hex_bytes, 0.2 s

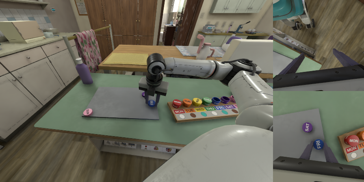R 88 392 363, 7 98 18, 93 0 -38, 44. L -392 181 38, 0 100 0, -85 0 -52, 128. Head -32 40. Camera 1362, 0 64 77, 100 0 0

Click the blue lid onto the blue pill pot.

8BA9066C77F3802838BB3800800800800800800000800800
